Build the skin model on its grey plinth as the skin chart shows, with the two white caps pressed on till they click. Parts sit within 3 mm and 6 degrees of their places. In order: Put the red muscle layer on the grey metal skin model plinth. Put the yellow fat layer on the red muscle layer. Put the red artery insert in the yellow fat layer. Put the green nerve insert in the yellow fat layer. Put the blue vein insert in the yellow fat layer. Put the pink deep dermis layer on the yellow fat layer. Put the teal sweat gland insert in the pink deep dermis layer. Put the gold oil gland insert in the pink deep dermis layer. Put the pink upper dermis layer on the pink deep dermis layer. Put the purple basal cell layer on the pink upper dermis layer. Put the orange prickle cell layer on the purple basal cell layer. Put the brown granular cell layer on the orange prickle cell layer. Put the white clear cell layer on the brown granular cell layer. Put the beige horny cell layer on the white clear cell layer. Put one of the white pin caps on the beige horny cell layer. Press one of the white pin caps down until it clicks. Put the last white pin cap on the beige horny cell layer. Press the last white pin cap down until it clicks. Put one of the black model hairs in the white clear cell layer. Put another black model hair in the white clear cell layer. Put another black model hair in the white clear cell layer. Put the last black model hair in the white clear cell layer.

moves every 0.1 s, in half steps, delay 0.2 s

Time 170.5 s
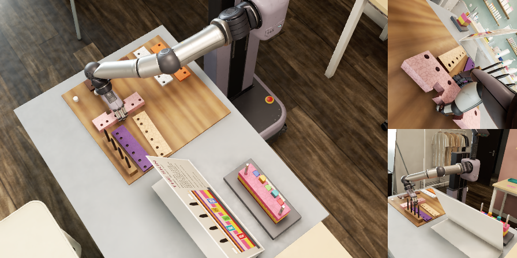C564 R420887464501600500561499421051t513508605i518571605m504572605r490572602e473821476

Rt502532492i500480497m500488498
Ri500481497
Rt502530494i500482498m500489499
Rt502527494i500484498m500490498
Rt501524496i500486499m500491499r500496500
Rt501521497i500488499m500492499r500497500
R503494501t500519497i500489499m500493499
R504470500t500518498i500490499
R508438498
R522406491t501522497i500488499
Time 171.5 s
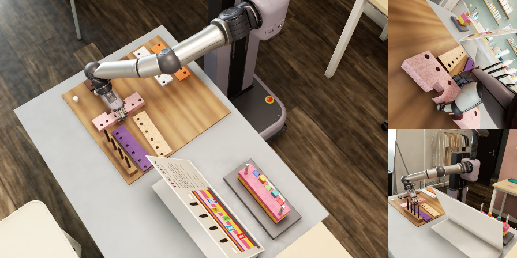C564 R420887464500600500561499421050t513508605i518570605m503571605r489571602e473821476

R539392484501502502500t501526496i499486499m500492499
R554402474500510500500t501528494i499485498r500497500
R566424467500520500500m500491498e571438442
R583444461500530500500t501528494r501496500e585416446
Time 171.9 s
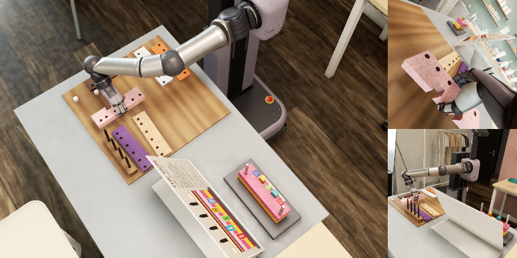C564 R422874463500600500561500421050t513508605i518570605m503570605r489571602e477816470

R598454455500536500500e600398454
R609458450500538500500t501527495e615406460
R614462447502538499500t500525496i500486499m501492499e624426465
R615466444502536499500t500524496i500487499r500497499e633446469
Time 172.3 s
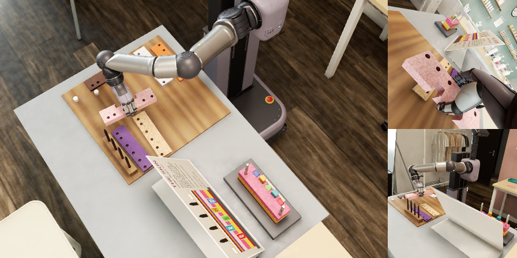C564 R433864457500600500550500414049t513508604i517570605m503570605r489571603e492803460

R616468441501536497500t500522497i500488499m500493499e639460477
R615468440499536498500t500521497e642470487
R614466438499536498500r500497500e648478497
R613466436500534500500t500522497e650486510
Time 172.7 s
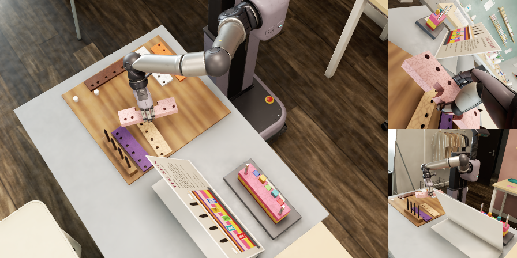C564 R455857446500600500526500403049t513508605i517570605m504570605r490571602e516791454

R611466437500534500500t500525496i500486499m501492499e649496521
R611466435500534500500t500527495i500486498e648506533
R610464433499536498500i500485498m500491498e644516542
R609464432499536498500
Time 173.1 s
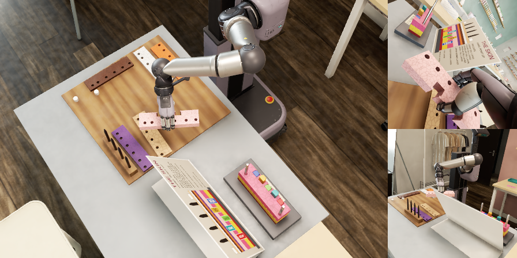C564 R475851434500600500504500400050t512508605i517570605m503570605r489571602e542788455

R609466432500536500500
R608466430500536500500e605534558
R607466428500536500500e590540555
R604466427497536499500e573542550
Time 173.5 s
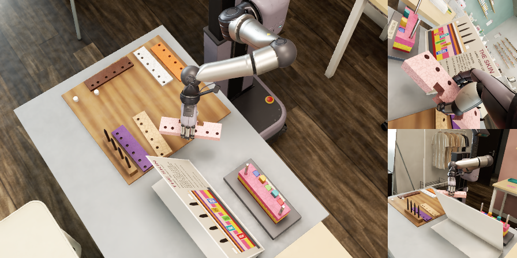C564 R494846422500600501482501402049t512508605i518570605m503570605r489571602e567792463

R603466426497536499500t501526496i500487499m501492499e558540542
R603466426497536499500e544538531
R602466424500536500500e531538520
R602466424500536500500e516534505
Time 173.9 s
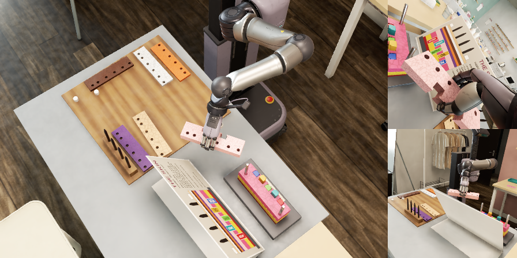C564 R513840408500600500461500408049t512508605i518570605m503570605r489571602e581799472

R600466423500538500500e502530490
R599464421497538499500t501526495i500486498m500491498e491526478
R594466421497538499500e477522465
R584474429497538499500t502527494i499485498
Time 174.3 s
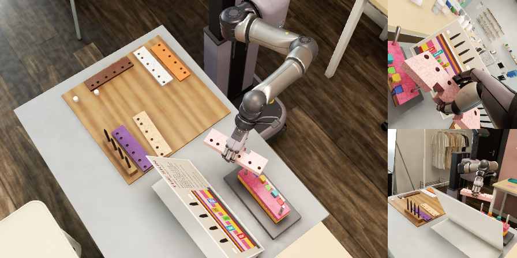C564 R530835394500600501442501419049t512508605i518570606m504571605r489571602e585805474

R574488439500538500500
R565516448500528500500
R557544454497516499500t501526495i500486498
R541560470497506499500t501524496i500487499m500492499
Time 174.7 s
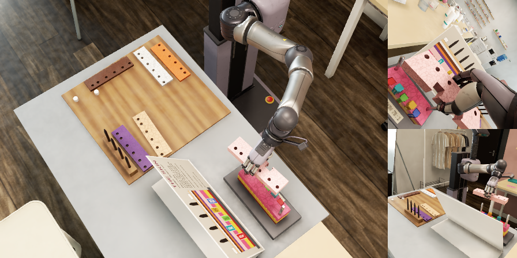C564 R546831380500600501424500434049t512508604i517570605m504570605r489571602e580808467

R521556484t501523497i500488499m500493499
R508536498t501522497i500489499
Rt500521497
hold
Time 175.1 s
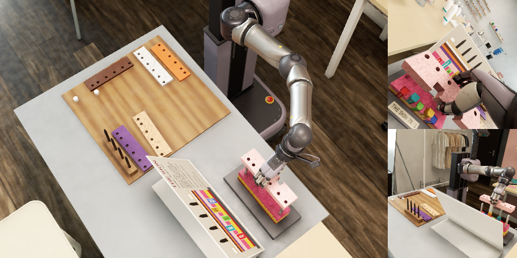C564 R553840374499600500420500440049t512508604i518570605m504570605r489571602e576812463

R499496503500500500500t501522497i500488499
Rt501524496
Rt501525496i500487499m500492499
hold
